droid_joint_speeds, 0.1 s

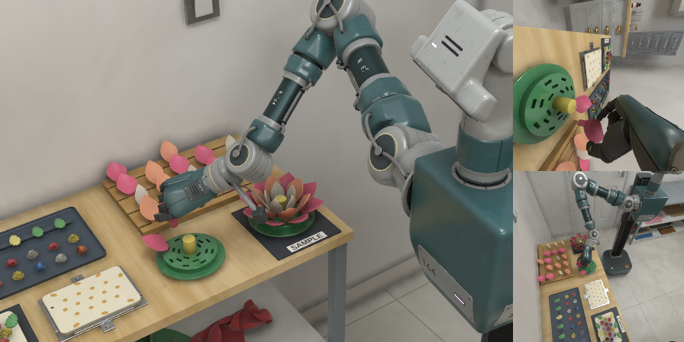R joints 30 115 -71 127 -5 -40 56, 366 -535 95, 20 -74 -64, 96 28 -2, 27, tips 15 18 124, 15 75 125, 7 45 64, -10 42 57, -22 41 52. Torso joints 662. Base. Camera 659 681 1035, -30 -76 -57, -91 40 -5

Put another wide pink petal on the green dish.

[0.00, -0.14, -0.12, -0.09, -0.14, 0.00, 0.06, 0.88, 0.000, 0.000, 0.000, 0.000, 0.000, 0.000, 0.000, 0.000, 0.000, 0.000, 0.000, 0.000, 0.000, 0.000, 0.000, 0.000, 0.000, 0.000, 0.00]
